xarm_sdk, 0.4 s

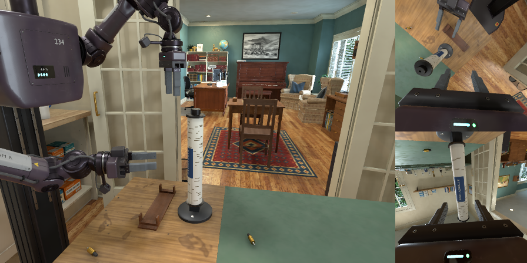R 500 -11 197, 85 52 -1, -52 85 0, 65. L 508 117 391, 0 1 -100, -77 64 0, 50. Base. Camera 842 -543 473, -34 90 -29, 94 35 1
right.set_servo_cartesian([499.7, -10.8, 197.1, 173.7, 89.5, -154.9])
right.set_gripper_position(499)
left.set_servo_cartesian([507.9, 116.6, 390.8, 179.7, 0.3, -129.7])
left.set_gripper_position(388)
base.move(0.0, 0.0, 0.0)

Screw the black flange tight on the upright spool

finish()
